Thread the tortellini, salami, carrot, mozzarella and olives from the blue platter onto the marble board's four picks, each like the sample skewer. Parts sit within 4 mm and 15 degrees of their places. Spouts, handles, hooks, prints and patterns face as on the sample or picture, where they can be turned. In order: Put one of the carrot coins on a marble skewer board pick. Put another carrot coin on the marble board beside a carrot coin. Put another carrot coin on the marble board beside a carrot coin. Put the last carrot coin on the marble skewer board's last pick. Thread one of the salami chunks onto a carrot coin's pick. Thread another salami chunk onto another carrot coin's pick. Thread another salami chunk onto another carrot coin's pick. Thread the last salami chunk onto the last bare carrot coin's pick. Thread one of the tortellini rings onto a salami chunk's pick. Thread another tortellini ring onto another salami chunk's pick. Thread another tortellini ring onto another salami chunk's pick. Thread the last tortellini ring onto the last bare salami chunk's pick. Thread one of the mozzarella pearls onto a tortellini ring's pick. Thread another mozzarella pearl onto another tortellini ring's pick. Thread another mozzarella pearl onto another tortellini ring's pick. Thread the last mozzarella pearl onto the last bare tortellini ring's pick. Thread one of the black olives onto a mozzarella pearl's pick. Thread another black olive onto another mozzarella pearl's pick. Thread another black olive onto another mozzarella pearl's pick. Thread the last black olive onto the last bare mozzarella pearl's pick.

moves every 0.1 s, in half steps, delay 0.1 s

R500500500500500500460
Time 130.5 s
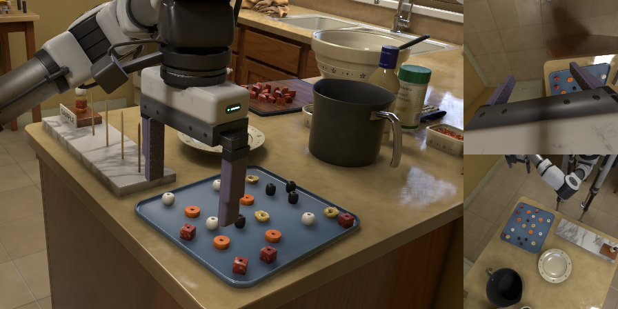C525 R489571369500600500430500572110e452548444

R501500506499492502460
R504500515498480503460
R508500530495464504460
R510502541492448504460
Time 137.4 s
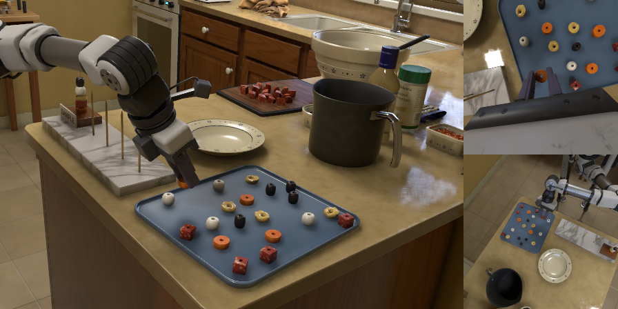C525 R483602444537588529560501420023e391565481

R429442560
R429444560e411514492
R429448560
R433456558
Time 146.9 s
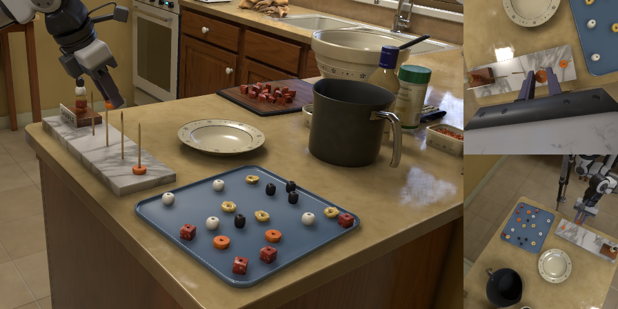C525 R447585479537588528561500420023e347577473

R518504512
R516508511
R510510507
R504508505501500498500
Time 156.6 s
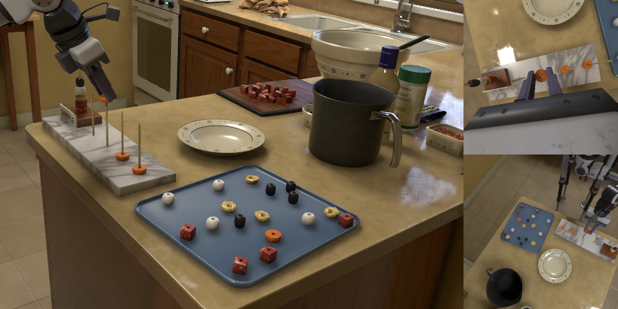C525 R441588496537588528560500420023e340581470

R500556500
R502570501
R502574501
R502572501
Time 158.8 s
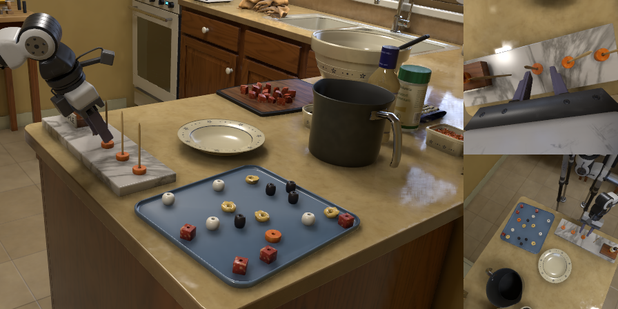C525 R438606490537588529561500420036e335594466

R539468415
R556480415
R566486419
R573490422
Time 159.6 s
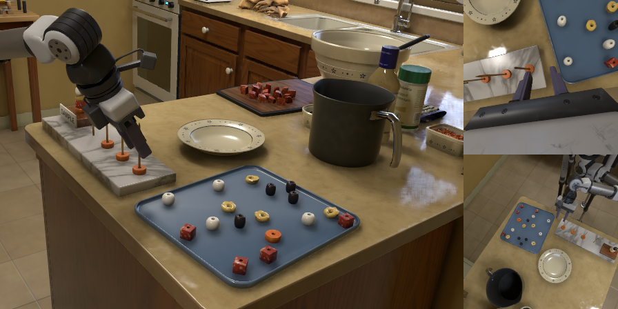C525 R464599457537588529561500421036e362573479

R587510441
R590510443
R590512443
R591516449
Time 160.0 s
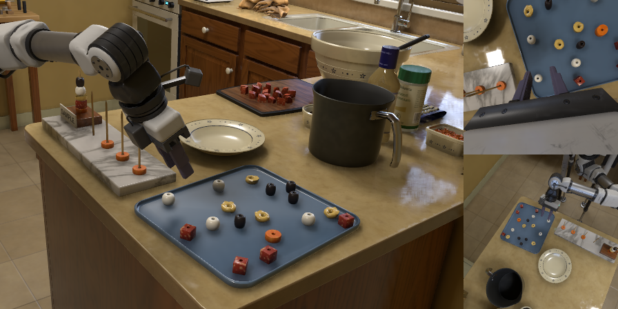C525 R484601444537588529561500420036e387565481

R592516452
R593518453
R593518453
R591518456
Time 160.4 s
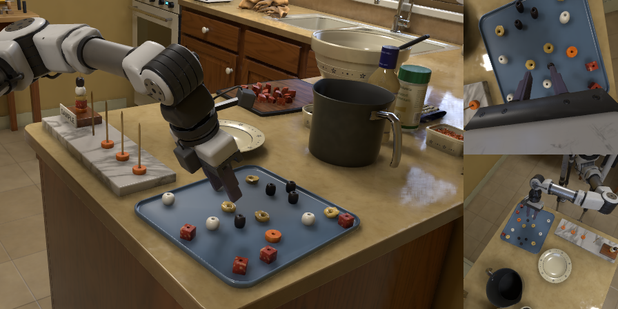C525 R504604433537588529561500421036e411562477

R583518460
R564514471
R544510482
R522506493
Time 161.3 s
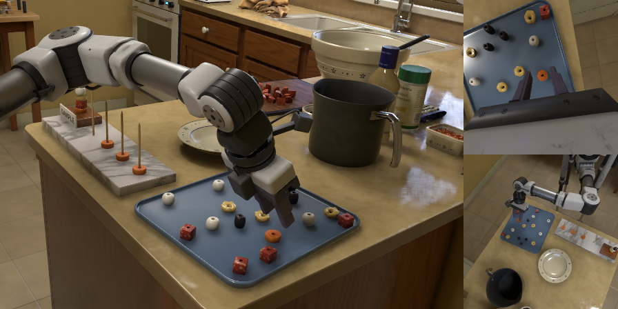C525 R522608425538588529561500420036e432562468

R500530500
R500530500
R500524500
R498516499500500500464
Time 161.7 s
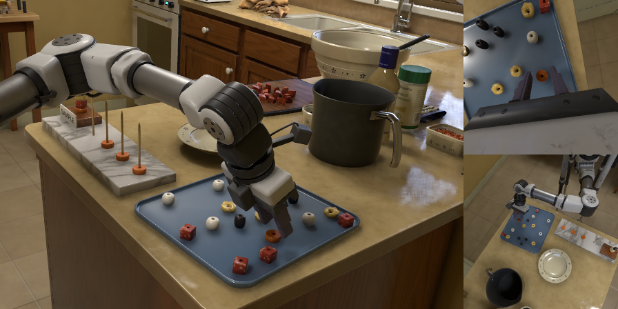C525 R522614425537588528561500420036e432566469

R500510500
hold
hold
hold
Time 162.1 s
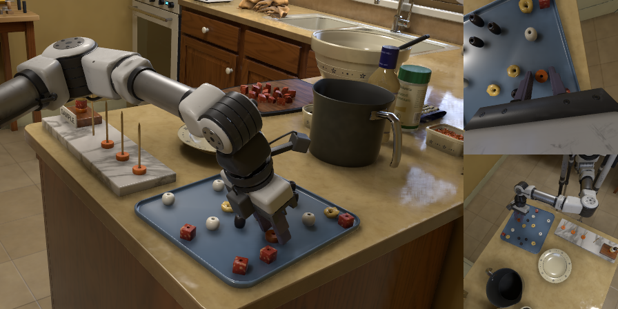C525 R522616425537588528561500420025e432567469

hold
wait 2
R500480500
R496460502
R481440516
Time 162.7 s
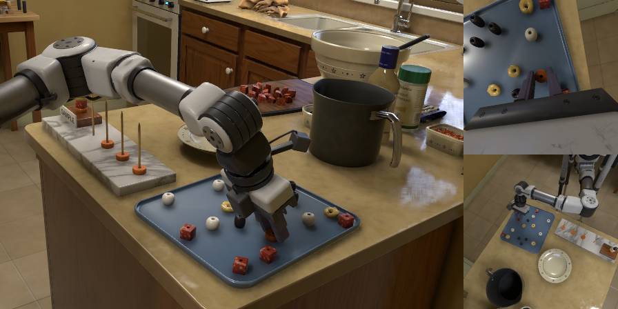C525 R522615425537588528561500420024e432566469

R464432531
R445436547
R432448560
R426458565
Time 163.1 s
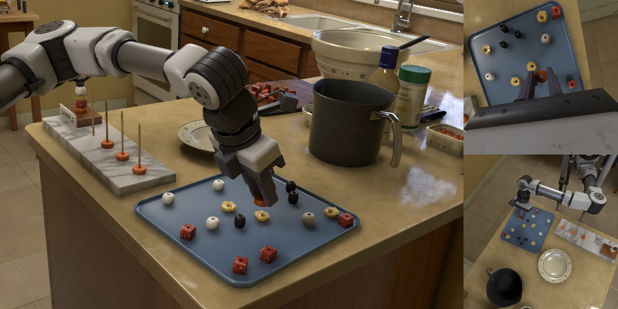C525 R514601431537588528560500420024e423560472

R422464568
R422470568e401510527
R421474569e400516521
R421476569e399518516
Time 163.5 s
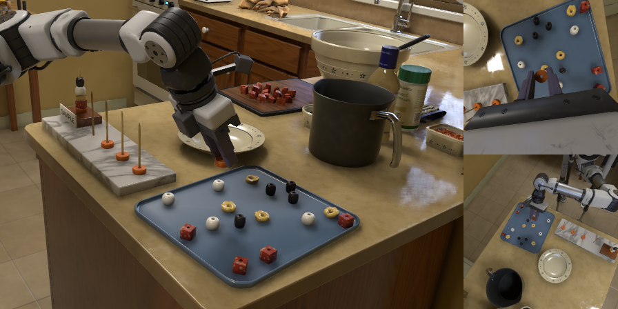C525 R498593445538588528560500420024e402560478

R419478568e399520508
R420480571e400524504
R420484571
R420486571
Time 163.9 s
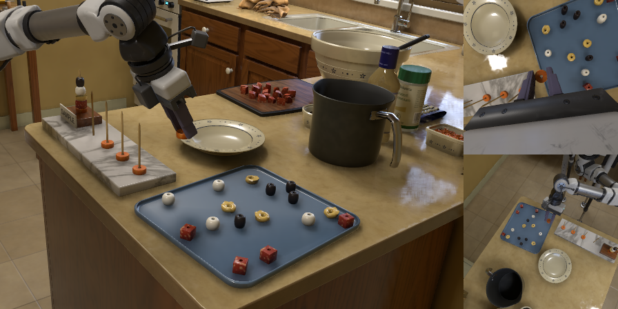C525 R480588460537588528560500420024e380565480

R418490570
R418492570
R418492570
R418494570
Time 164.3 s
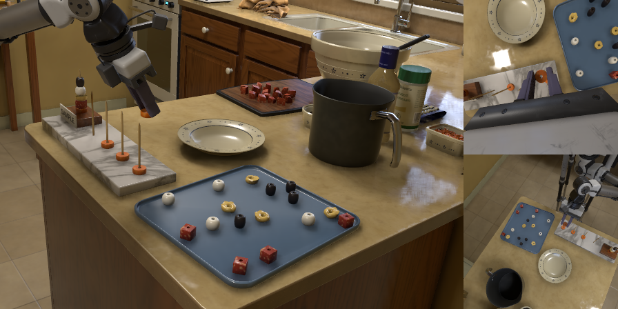C525 R462586476537588528560500420024e360571478

R418494572e434540476
R418496572
R420498571501500498500
R422500568
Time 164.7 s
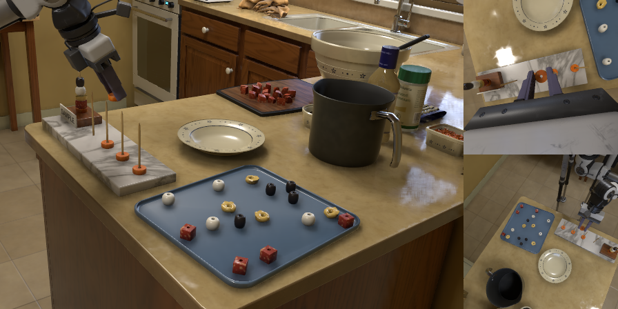C525 R444584491537589528560500420024e345579472

R427500564
R442500550
R460502533
R481500516
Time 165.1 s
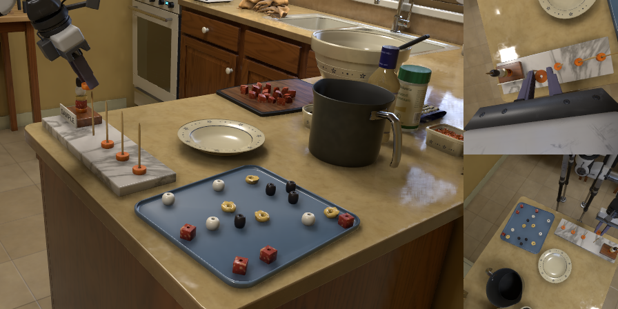C525 R429584504538588528560499420024e335585467

hold
hold
hold
hold
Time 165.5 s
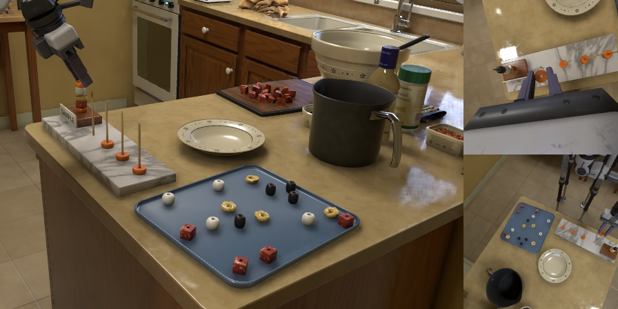C525 R426584506538588528560500420024e334585466

R508502506
R516504511
R517508514
R515508513
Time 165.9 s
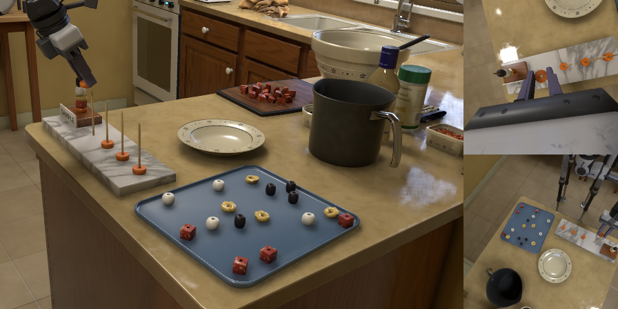C525 R429585508538588528560500420024e335585467

R512510508
R505510503
R500514500
R500520500
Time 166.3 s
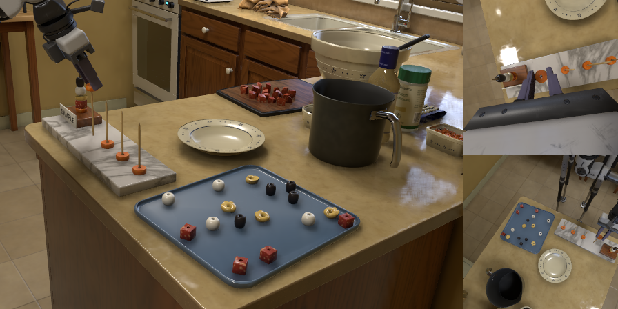C525 R431587509538588528560500420024e337585468

R500536500
R500556500499500502500
R501572503
R501574503
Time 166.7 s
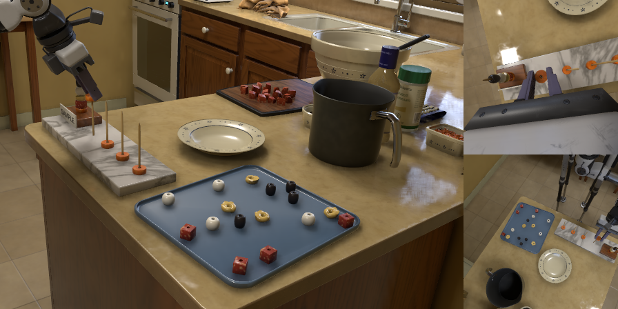C525 R430594509538588529560500420023e335589467

R499572502
R501572503
R501574503
R501570503e500548490
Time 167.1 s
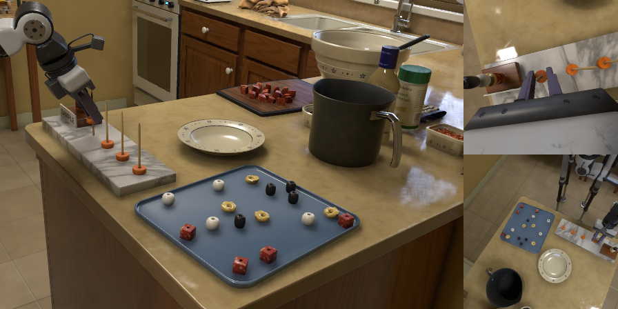C525 R430607510538588529560500420023e334597465

R501554503e498536492
R501534503499500502513
R499512502
R499502502
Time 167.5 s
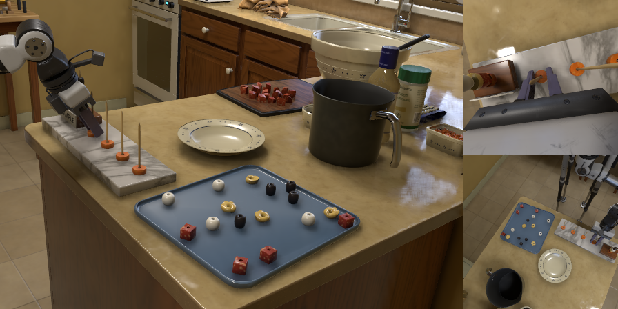C525 R430613510539588529560500420023e333603463

R499500502
hold
hold
hold
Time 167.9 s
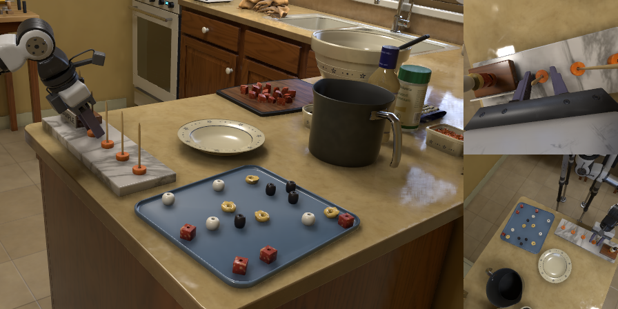C525 R430613510538588528560500420036e333602463

hold
hold
R495486494500498500500
R488472482500496500500
R485462458500492500500
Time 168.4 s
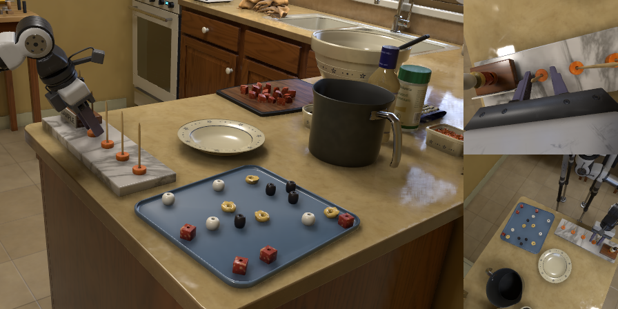C525 R429611509537588529561500421036e333602463

R492462434500488500494
R515472415500484500500
R538484407499482502500
R554496408499480502500
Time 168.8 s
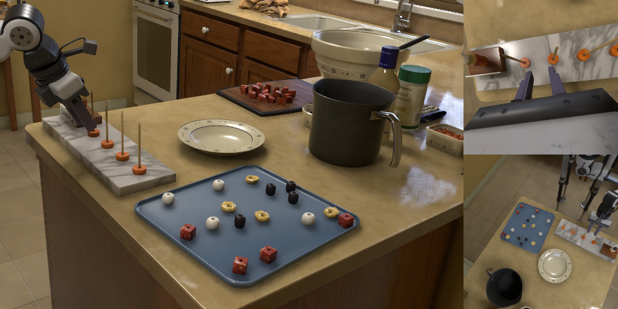C525 R430604494534588533569500427030e331597463

R560504413500478500500
R566508415500478500500e559424541
R568510416498478499500e579414540
R567508417498478499500
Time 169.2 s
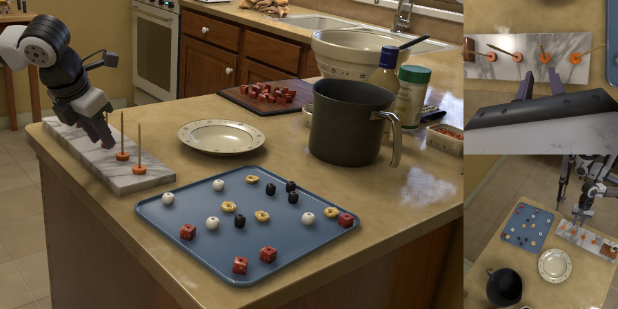C525 R444605475528588538580501439030e341584471

R568508418498480499500e608418533
R570508417497482501500e616404522
R570506417500482500500
R570506417500486500500
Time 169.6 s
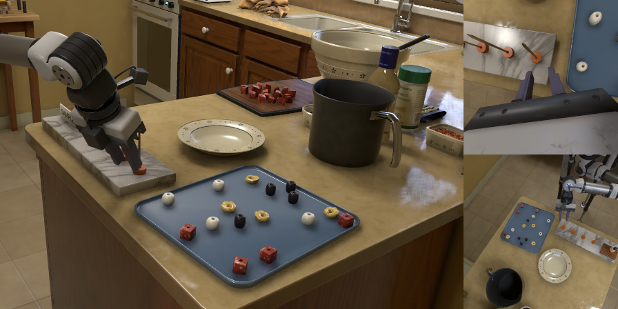C525 R459606457522588541588501452030e364566478

R570506417498492499500
R570504417
R570504417
R568504418e623484473
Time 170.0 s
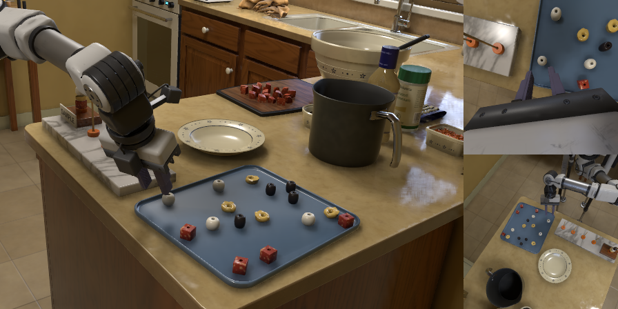C525 R474607439520588543590500457030e394555478

R565502423e617502471
R550502442e589508474
R532502461500500500500
R515500481
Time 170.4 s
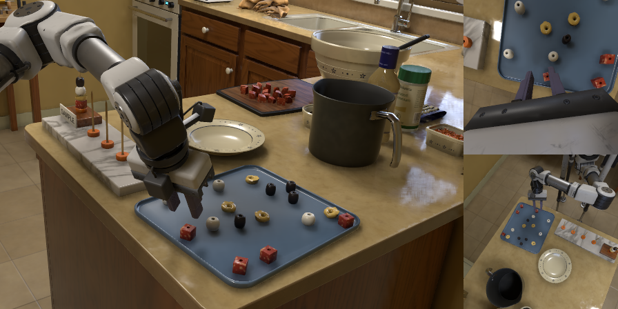C525 R486608424520588542590500457030e418554472

R505500493
hold
hold
R500510500
R499520502
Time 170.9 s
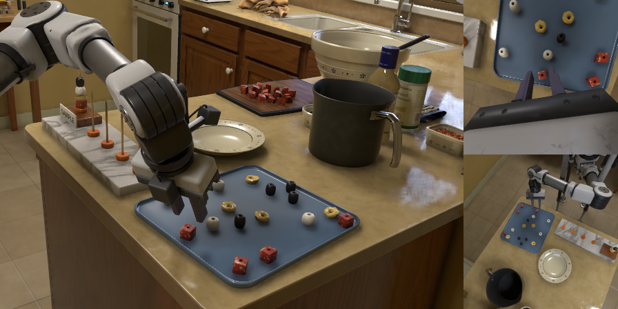C525 R487608423520588543590500457030e421553470

R499528502
R501530503
R500524500
R500516500500498500495
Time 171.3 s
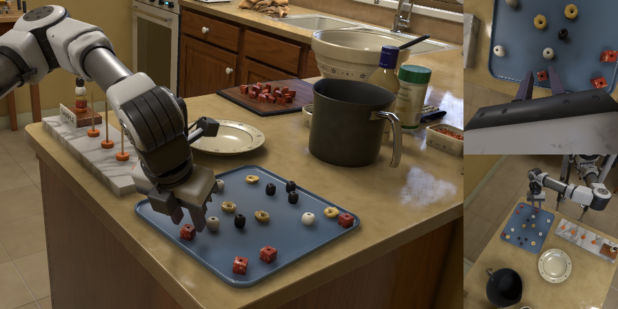C525 R487613423520588543590500457030e422555471

R500510500
hold
hold
R500500500500500500495
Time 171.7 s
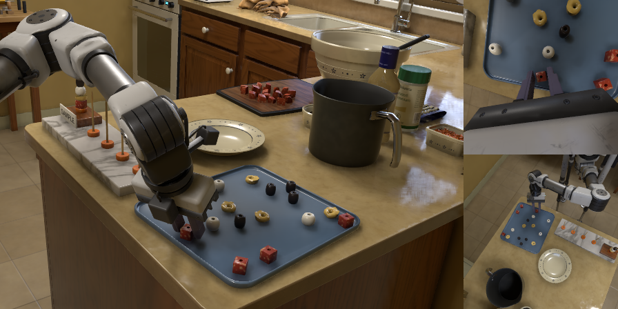C525 R487616423520588543590500457026e422556471

hold
R500500500500500500495
hold
hold
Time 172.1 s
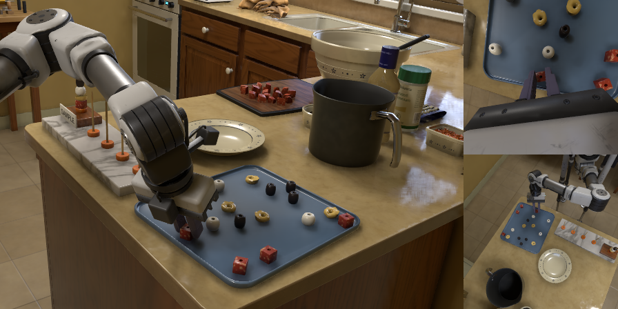C525 R487616423520588543590500457019e422556471

R500480500
R499458502500502500495
R489442519500508500500
R476436539498512499500
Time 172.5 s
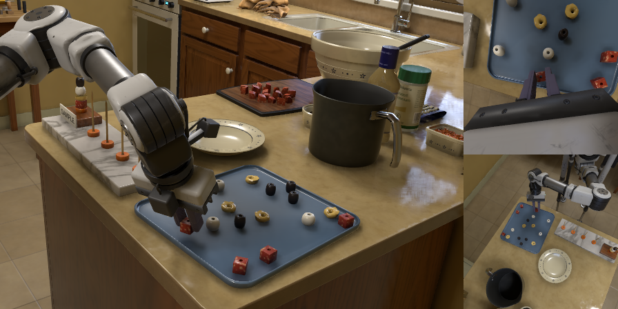C525 R487613423520588543590500457018e421554471

R462440559498516499500
R453450572500520500500e390518533
R448454579502522501500e382530530
R447454580502522501500e383534521
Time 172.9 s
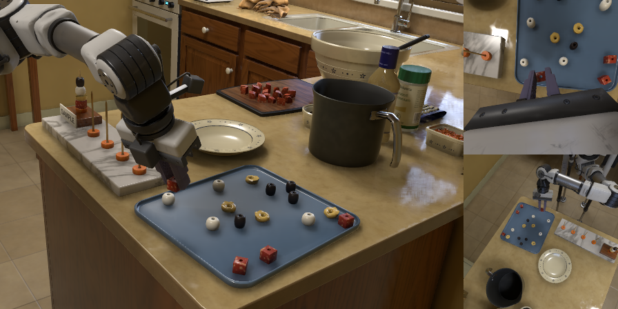C525 R480599435526588539584499446018e402554477

R446456582500518500500e377518505
R446458582500512500500e379502492
R447460580502506501500e399506488
R449468577e418518489
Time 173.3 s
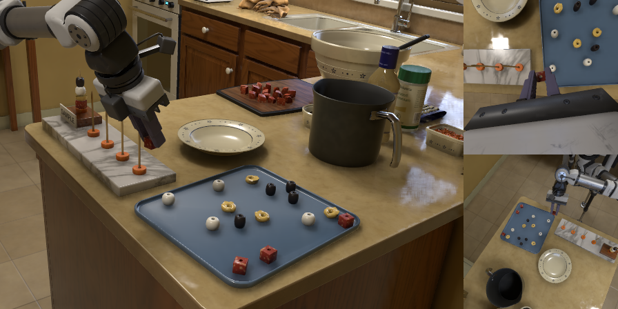C525 R468589452530588535576500435018e375559478

R461482560500500500500
R474492541
R488498521
hold
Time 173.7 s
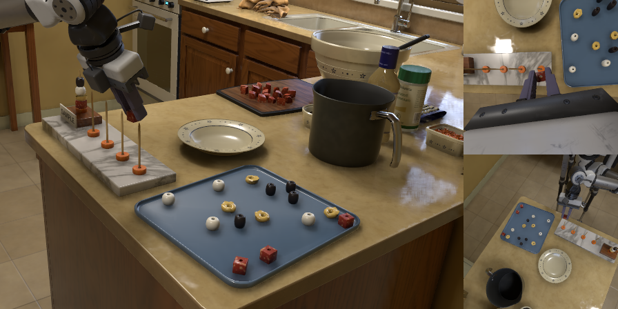C525 R459585465531588535576500435018e362563476

hold
R500500500
hold
R505500506
R510502510
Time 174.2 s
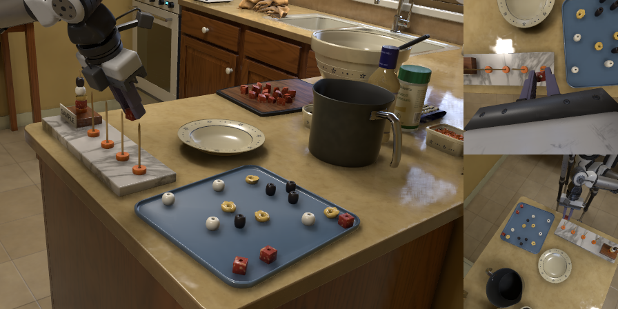C525 R459584466531588535576500435018e361563476

R512506511
R512508511
R509508508
R502510504
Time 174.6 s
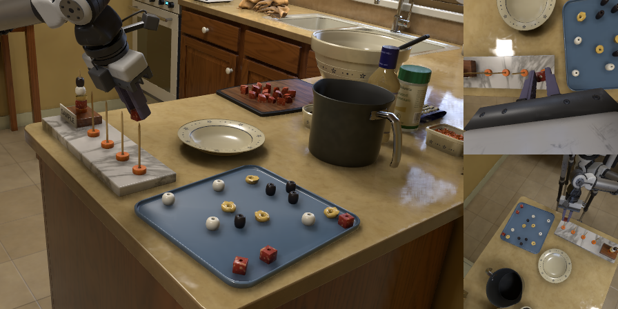C525 R461586468531588535576500435018e362563477

R500514500
R500520500
R500532500
R500546500
